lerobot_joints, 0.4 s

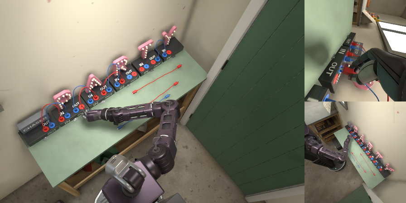R joints 48 51 -81 107 -10 -14 9, 532 -83 941, 85 6 -52, 1 99 13, 7, tips 12 27 105, 20 48 106, 6 47 105, -9 35 47, -18 35 43. Torso joints 743. Base. Camera -17 92 2285, 26 -34 -90, -62 -78 11
{"j1.pos": 48.4, "j2.pos": 51.5, "j3.pos": -80.8, "j4.pos": 106.7, "j5.pos": -10.1, "j6.pos": -14.2, "j7.pos": 8.7, "grip.pos": 9, "thumb_x.pos": 11.8, "thumb_y.pos": 27.5, "thumb_z.pos": 104.7, "index_x.pos": 19.9, "index_y.pos": 48.0, "index_z.pos": 106.2, "middle_x.pos": 5.8, "middle_y.pos": 46.6, "middle_z.pos": 105.4, "ring_x.pos": -8.5, "ring_y.pos": 35.0, "ring_z.pos": 47.1, "little_x.pos": -18.3, "little_y.pos": 35.4, "little_z.pos": 42.8, "t1.pos": 743.2, "forward.pos": 0.0, "left.pos": 0.0, "turn_left.pos": 0.0}

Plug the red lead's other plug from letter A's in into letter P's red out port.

{"j1.pos": 39.4, "j2.pos": 43.3, "j3.pos": -64.5, "j4.pos": 86.5, "j5.pos": -20.8, "j6.pos": 10.5, "j7.pos": 3.0, "grip.pos": 0, "thumb_x.pos": 13.9, "thumb_y.pos": 42.6, "thumb_z.pos": 99.7, "index_x.pos": 18.0, "index_y.pos": 38.7, "index_z.pos": 103.0, "middle_x.pos": 5.1, "middle_y.pos": 39.7, "middle_z.pos": 102.2, "ring_x.pos": -8.6, "ring_y.pos": 35.2, "ring_z.pos": 46.8, "little_x.pos": -18.0, "little_y.pos": 35.5, "little_z.pos": 42.9, "t1.pos": 743.3, "forward.pos": 0.0, "left.pos": 0.0, "turn_left.pos": 0.0}
